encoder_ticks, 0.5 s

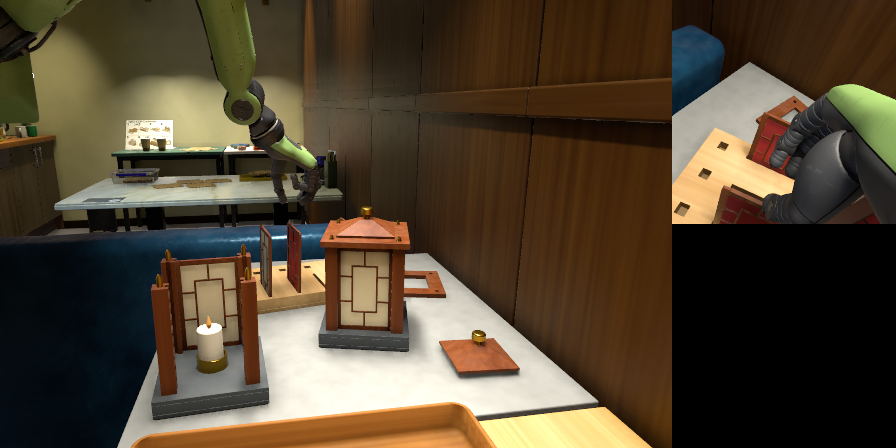R joints -53 138 113 -24 162, 516 -315 220, 5 24 -97, 94 -33 -3, 23, tips 15 28 124, 24 66 125, 6 66 125, -10 40 66. Torso joints 773. Base. Camera -12 -1107 402, 61 75 -25, 78 -63 0
1445,3617,3334,1780,3887,23,15,28,124,24,66,125,6,66,125,-10,40,66,773,0,0,2048

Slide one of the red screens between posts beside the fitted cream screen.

1445,3616,3333,1780,3887,22,15,28,124,24,66,125,6,65,125,-10,40,66,715,0,0,2048
